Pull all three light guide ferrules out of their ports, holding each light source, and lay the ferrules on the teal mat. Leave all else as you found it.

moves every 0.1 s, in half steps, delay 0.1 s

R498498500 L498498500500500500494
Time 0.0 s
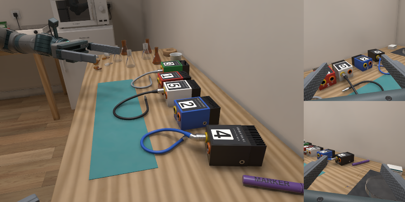C528 R485546272575507566565510425128e359581218 L467546422591507459460491409128e339545502

R509502513498504504500 L507500489500500502500
R528508533495508511494 L523504472501500508491
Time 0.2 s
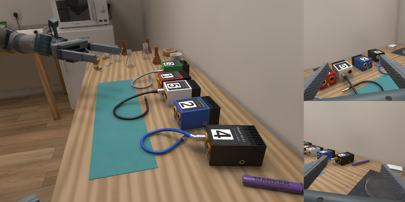C528 R485547273575508565565511424128e360581218 L467546422591508459460491409122e339545502

R548516559492516517500e570508513 L543508449499502514500e583512488
R566522578490520523496e603524542 L559514432500502520490e612514479
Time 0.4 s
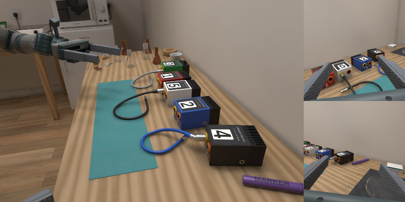C528 R490549279578514561560512421118e364581218 L472547417591512459460489409103e345546501

R575526589489526527500 L566518419500504524500e628518469
R580524592487526529496 L568520413503504526490
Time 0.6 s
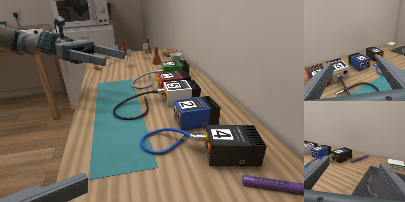C528 R495550285580520557555513418118e374584224 L477549412590516459460487409103e356548499

R580524592487528529500 L567522411503504526500
R580522592487528529496 L567524411501504526490
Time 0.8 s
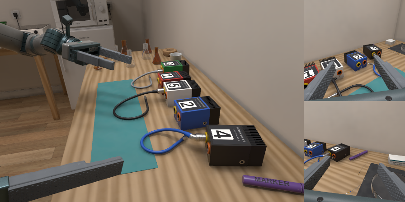C528 R502553293582530549547514413114e387587233 L483551405588523458461484409093e367550495

R578522595487528529500 L565528411501504526500
R576522595487528529496 L566530413501504526490
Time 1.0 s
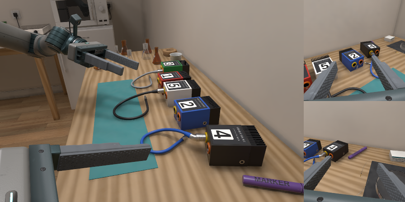C528 R509555301583538541538515409110e399588244 L489553397585529457461481410083e378551490

R572520591487526529500 L560530418502504524500
R565518584489522527500e615468605 L555528424502504522500
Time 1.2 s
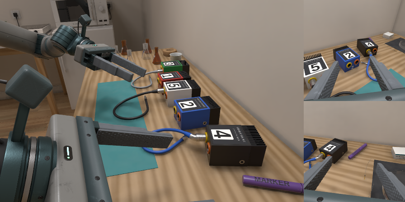C528 R515558309582547532529514405106e411587255 L495556390582536456461479410073e388551485

R558514579490520523497e615436541 L549528429500504520490
R558518579488520523500e624398491 L549532429500502520500
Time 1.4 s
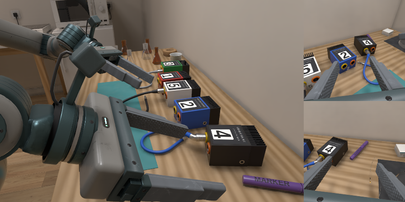C528 R522559318580555524521513403103e420583262 L501559383579542455462476411063e396550480

R562522580488522525496e634376488 L552536422500502522491e581502425
R569524584487524527500e632376529 L556542418500502524500e582498417
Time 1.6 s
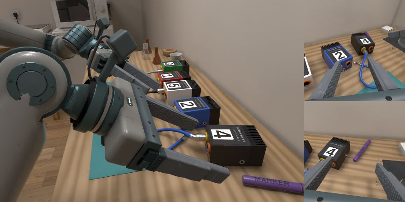C528 R526561324578560518515510402099e431573260 L504562378577546455463474411054e402550474

R571524587487526529497e618388574 L556546416500504524492e580494414
R567522590489524529500e606390596 L552544422500504522500e574490416
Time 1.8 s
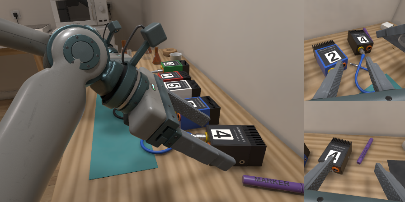C528 R532563331573567510507507400096e442563266 L510566371572551454464471411046e409550467

R563520586489522527500e594386595 L547542427502502520496e564490421
R551516571490518523500e575392581 L536534440502502518500e551490432
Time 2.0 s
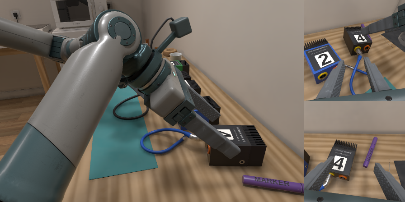C528 R538565339568573502499504400096e450554274 L514570364569556453465469412042e415549460

R540510556494516519500e555408569 L527526451501502514500
R524506534497510512500e533440547 L517516470
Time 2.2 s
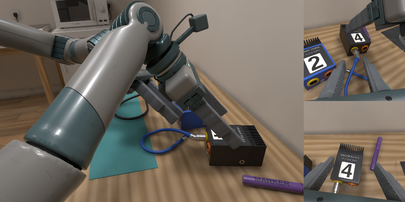C528 R543567345563578495492500400096e456545281 L518573359565560453466467412042e419548455

R508502519501504506497 L507508485500500504500
R501500506500500502497
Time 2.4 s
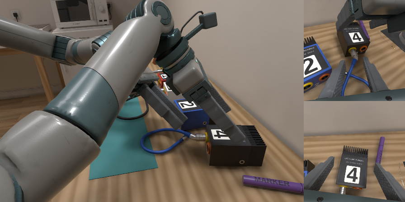C528 R544567346562579494491500400093e457542283 L518574358564560453466467412042e420548453

hold
hold
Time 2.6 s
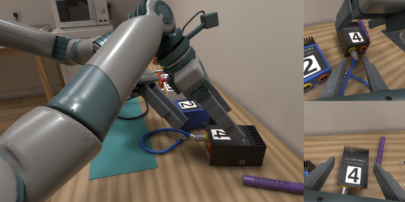C528 R544567346561579494491500400093e457542284 L518574358564560453466467412042e420548453

hold
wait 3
L496496498
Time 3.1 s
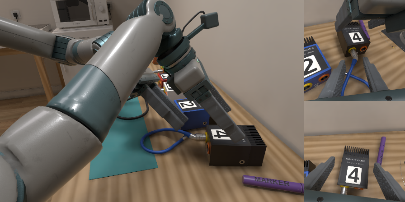C528 R544567346561579494491500400093e457542284 L518574358564560453466467412042e420548453

R498496498
hold
L498496500
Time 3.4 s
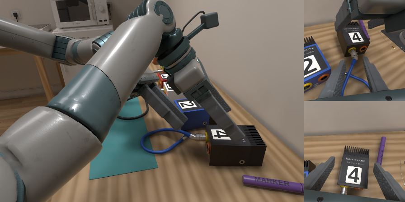C528 R544567346561579494491500400093e457542283 L518574358564560453466467412042e420548453

hold
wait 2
R506516497e502496496 L511508491
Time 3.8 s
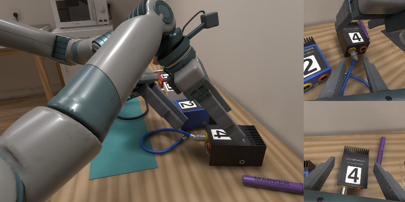C528 R544567346561579494491500400093e457542283 L518574358564560453466467412042e420548453

R512534495e503490490 L524520481
R517548492500502500500e505486487 L535530472500502500500
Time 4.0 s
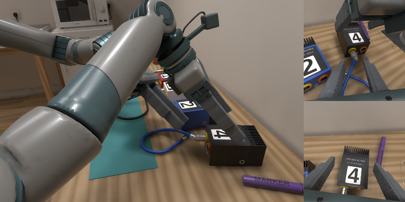C528 R545569346561579494491500400093e458541283 L520575357564560453466467412042e421548452

R515548492e505484487 L535532470
R514544495e507482489 L532528475
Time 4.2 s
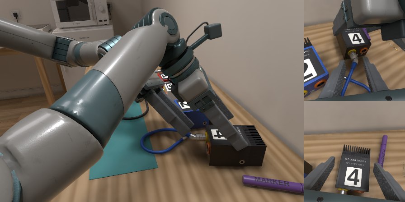C528 R546574345561579494490500400093e458540281 L523578354564560452466467412042e423549448

R510538497e507482491 L524522479
R506524499e506486497 L515514486
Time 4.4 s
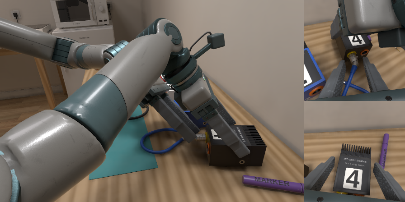C528 R547578345561579494490499400093e459538280 L526580352564560452466467412042e424549445

hold
R500500500
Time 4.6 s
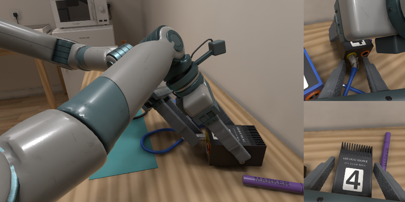C528 R548579345561579494490500400093e459537280 L527581352564560452465467412042e424550444

R498498500500500500460 L498498500500500500460
R496498498500500500460 L498498500500500500460
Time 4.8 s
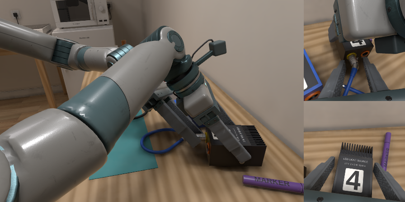C528 R548579345561579494490500400089e459537280 L527581352564560452466467412042e424550444

R496498500500500500460 L498498500500500500460
R496498502500498500490 L498496498500500500479
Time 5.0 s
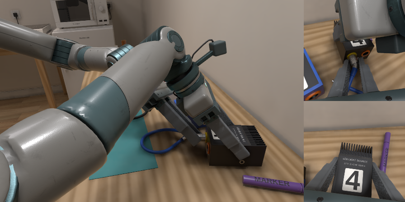C528 R548579345561579494490500400075e459537280 L527582352564560452466467412021e424550444

R496498502500498500490
R496498500500500500490
R496498500500500500500
hold
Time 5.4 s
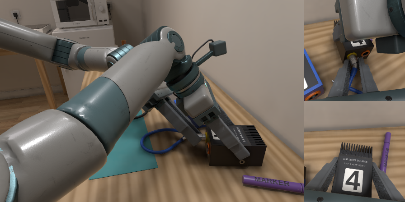C528 R548579345561579494490500400075e459537279 L527581352564561453466467412021e425549444

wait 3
L488496501
L476496502
R498498500 L460496504
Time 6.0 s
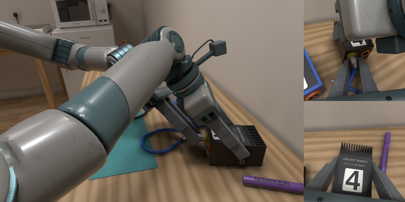C528 R548579345561579494491500400075e459537279 L527582352564561453466467412021e424550445

L448496503
L440496504
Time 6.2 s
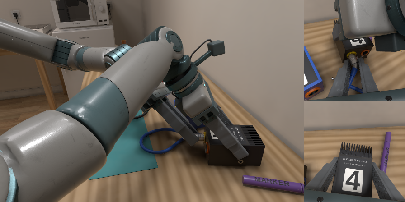C528 R547579345561579494491500400075e459537279 L524581352564561453466467412021e423551446

L440496504
L458498504
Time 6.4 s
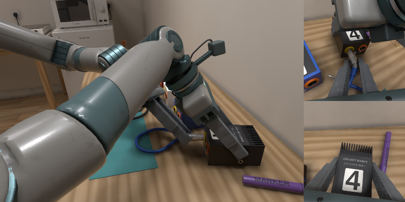C528 R548579345561579494491500400075e459537279 L519581352564560453466467412021e420552449

L478500504500500500500
L492500501
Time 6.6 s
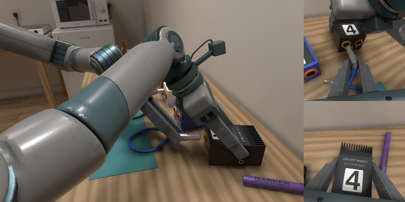C528 R548579345561579494490500400075e459537280 L515581353564560452466467412021e419553450

hold
hold
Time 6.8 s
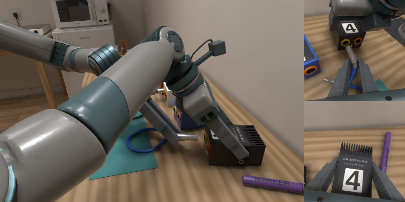C528 R548579345561579494491500400075e459537280 L515581353564560452466467412021e419553450

R500498500500500500519 L478478500504500502500
L456454498510500503500
R498494500 L431430497517502504500
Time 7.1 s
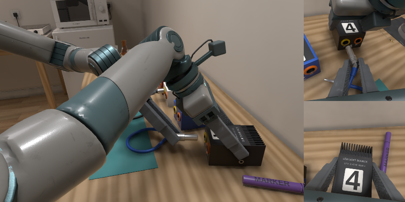C528 R548579345561579494490500400094e459537280 L514580353564561453466468412021e420552451

R496486498e506484499 L413418497521502508500
R496468498e512466495 L397420496523504510500
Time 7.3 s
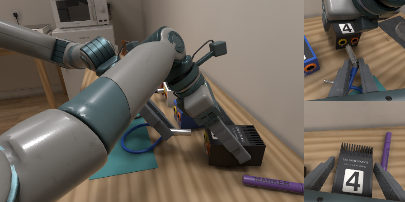C528 R548579345561579494490500400094e459537280 L506572352562565457466473410021e421548452

R498452498e516456494 L385430496525504512500
R498438500 L375454495527504511500
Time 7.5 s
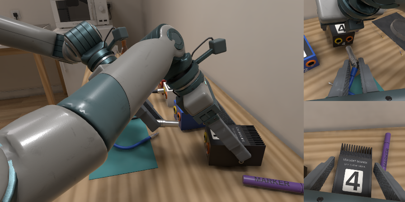C528 R548577345561579494490500400094e460533278 L499567352561569460466477409021e424543453

R498434500 L373480495529504511500e526470477
R498438500 L393526495527504511500
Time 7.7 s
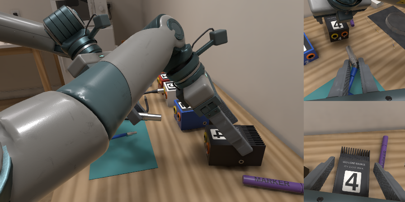C528 R548570345561579494490500400094e462530278 L486563351557574466465485407021e426539452

R498450498 L425566496525502510500
R498468500 L464596498519502508500
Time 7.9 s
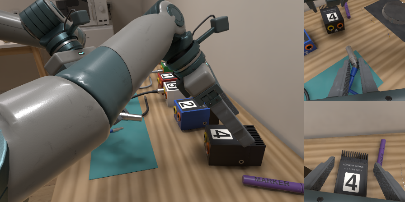C528 R548566345561579494491500400094e462527278 L480566351556578470465489407021e427540449

L490600499515502505500
L504586500
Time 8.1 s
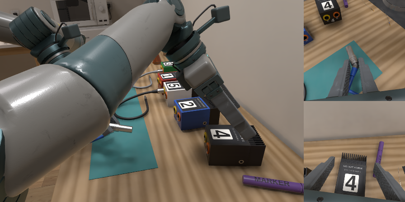C528 R548564345561579494491500400094e462526278 L477574351554580474465494407021e426543448

L504568500504500502517
L502540500500500500500
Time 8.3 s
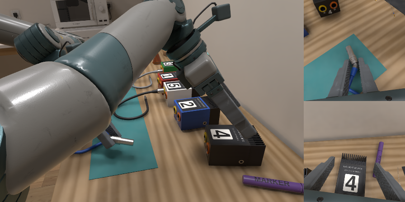C528 R548564345561579494491500400094e462526278 L478582351553581476464496407021e425546447

hold
L498504500
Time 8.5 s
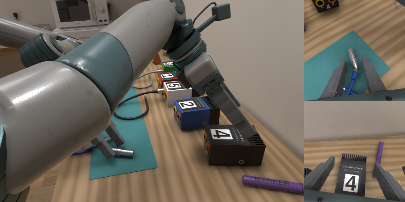C528 R548564345561579494490500400094e462526278 L478586351553582476464496407038e424547448

hold
hold
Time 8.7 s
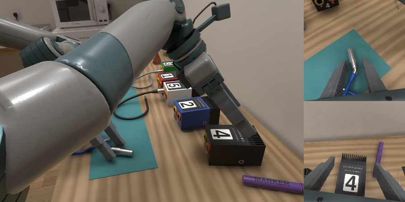C528 R548564345561579494490500400094e462526278 L478586351553581476464495407038e424547448

L492468503
L491438513500498500509
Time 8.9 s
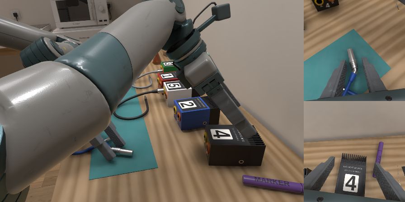C528 R548564345561579494490500400094e462526278 L478586351553581476464495407038e424547448

L502418544500494502500e509458527
R492496501500500500493 L516424577502490504510
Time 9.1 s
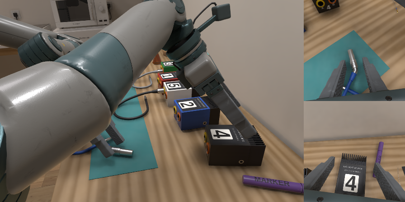C528 R548564345561579494490500400094e462526278 L478578353553581476465495406047e425543449

R468492501504498498500 L531436607503486506500
R438486506510494497483 L540448621503484506511
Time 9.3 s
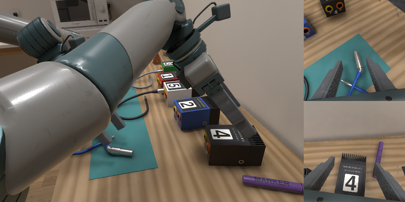C528 R547564345561579494491500400087e462526277 L479574359553582478468496405057e424539455

R407484515516492494500 L545454628503482506500
R387484532519490494490 L547458626503480506509
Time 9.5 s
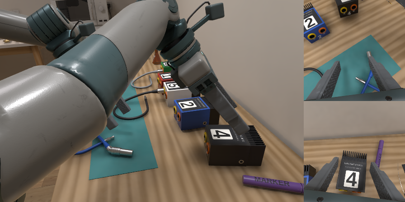C528 R542563346562578498492503400075e461529272 L483570370552583481473495404068e422535461

R383488556519490494500 L555460625503480506500
R387496578519488494492 L563464622505480506506
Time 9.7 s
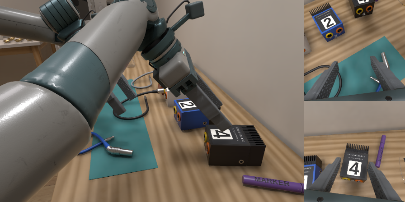C528 R532561348564577504495509401065e459532269 L487566380552584485478496402077e420531467

R401504598518490494500 L574468617505478508500
R415512611518490494493 L585474608505476508500e501470512
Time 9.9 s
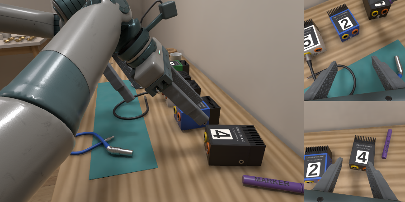C528 R521561357566575512500516401057e458536270 L494563393550586490486496401083e418527471

R428516620516492496500 L598478595503474508500e517472490
R436520625514492497494 L609486581505474508500e529476471
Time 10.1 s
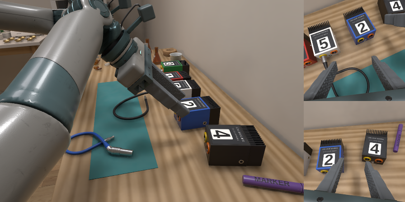C528 R516562365566573516502520402050e458539276 L500561400549587493491497400083e419525471

R445522628514492497500 L617492569505476508500
R451524630512492495494e501506586 L620502558505476506500
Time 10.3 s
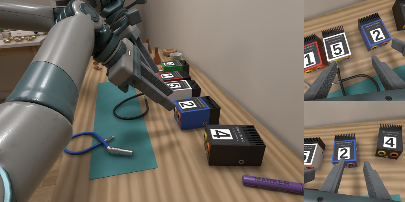C528 R511564375566572520504523403044e457542284 L509560407547588497499497400083e422523468

R457524631512494495500e501498588 L611514547504478504500
R461524631512494495496e503486590 L592526537504482504500
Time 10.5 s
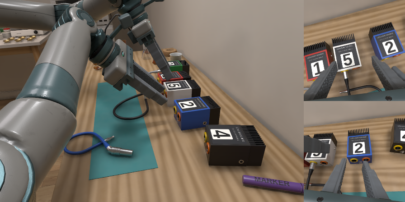C528 R506567387567570524506527404038e457542291 L519561413545589501506498400083e426521463

R465524628512494497500e501482588 L563530524
R470524618510494497500e502474582 L535528511
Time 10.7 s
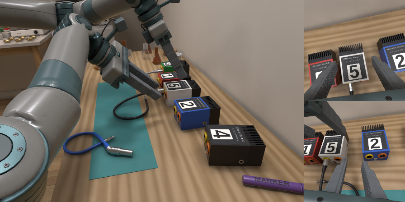C528 R503569398567569527508530405034e457541299 L527563416543590504511499401083e429520458

R476518599508494497500e503468570 L512518503
R481514574506496497500e503468552
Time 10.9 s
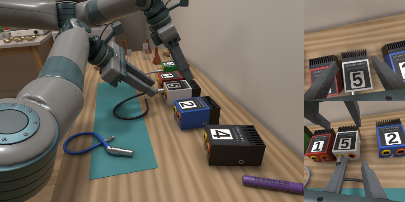C528 R501571408568567530510532406034e457538306 L530566417543590505512500401083e430521457

R488506543e503476530 L500500496
R494502517502498500497
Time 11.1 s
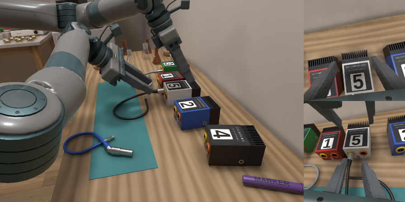C528 R499573415568566532511533406034e457535309 L530566418543590505512500401083e429521457

hold
hold
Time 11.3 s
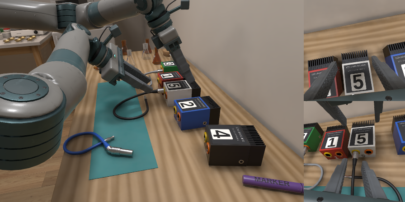C528 R499573416568566532512534407031e458535310 L530567417543590505512500401083e430521457

hold
hold
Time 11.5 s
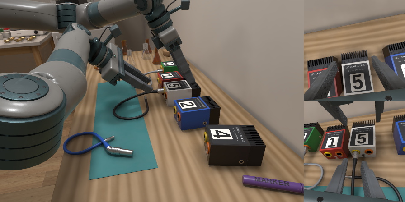C528 R499573416567566532512534407031e458535310 L530567417543590505512500401083e430521457

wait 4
L498498496
hold
hold
R512508501 L502516498
R527520507502502500500 L508534497
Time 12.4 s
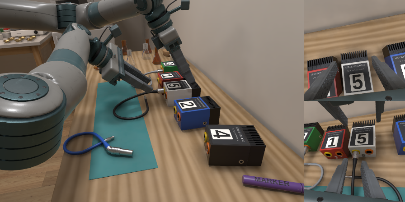C528 R499573416567566532512534407031e458535310 L530567417543590505512500401083e430521457

R535530512 L510548499
R538532514 L510548499
